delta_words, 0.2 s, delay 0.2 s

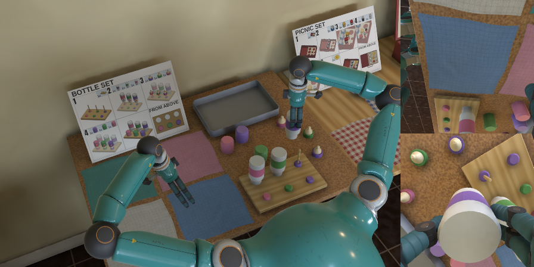R 268 1182 1163, 1 100 0, -7 0 -100, 47, tips 0 -32 145, 12 32 146, -12 32 146. L -137 1212 906, 28 95 13, -43 0 90, 126, tips 0 75 145, 12 -74 147, -12 -74 147. Base. Camera 1405, -4 73 68, 100 6 0

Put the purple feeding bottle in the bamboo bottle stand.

R right 23 down 9 near 43 close 14t500526492i500479495m500479495 L right 0 tipaway 0 B500500500
